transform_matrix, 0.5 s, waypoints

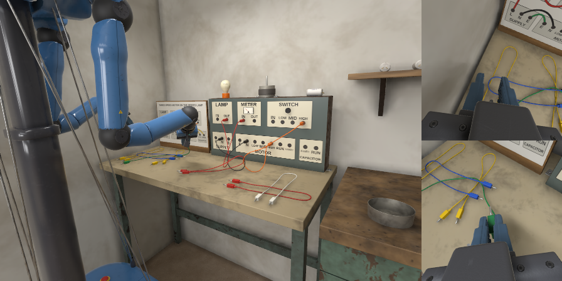R 454 -118 123, 46 59 -67, 79 -62 -1, 12. L 431 294 189, 66 16 -73, 23 -97 0, 26. Base. Camera -368 -896 373, 78 59 -22, 59 -80 -5
right matrix: 0.416 0.787 0.455 0.454 0.522 -0.617 0.589 -0.118 0.745 -0.007 -0.667 0.123; gripper: 0.012
left matrix: 0.714 0.233 0.660 0.431 0.171 -0.972 0.159 0.294 0.679 -0.001 -0.734 0.189; gripper: 0.026
base: 0.000 0.000 0.000

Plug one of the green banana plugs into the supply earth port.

right matrix: 0.645 0.279 0.712 0.499 0.185 -0.960 0.209 -0.199 0.742 -0.003 -0.671 0.137; gripper: 0.000
left matrix: 0.714 0.233 0.660 0.432 0.171 -0.972 0.159 0.294 0.679 -0.001 -0.735 0.189
